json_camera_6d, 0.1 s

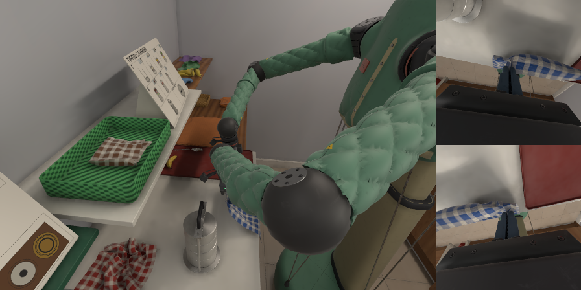R 82 100 1101, 19 83 51, 11 -54 83, 1. L 56 211 926, 20 83 52, 11 -54 83, 2. Base. Camera 827, 2 -84 -54
{"right": {"position": [0.082, 0.100, 1.101], "rotation": [-0.974, 0.103, 0.200, 0.114, -0.541, 0.833], "gripper": 0.001}, "left": {"position": [0.056, 0.211, 0.926], "rotation": [-0.974, 0.109, 0.200, 0.110, -0.544, 0.832], "gripper": 0.002}, "base": [0.000, 0.000, 0.000]}

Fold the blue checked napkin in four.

{"right": {"position": [0.051, 0.104, 1.109], "rotation": [-0.983, 0.057, 0.172, 0.115, -0.539, 0.835], "gripper": 0.000}, "left": {"position": [0.025, 0.215, 0.934], "rotation": [-0.981, 0.074, 0.178, 0.110, -0.543, 0.833], "gripper": 0.003}, "base": [0.000, 0.000, 0.000]}
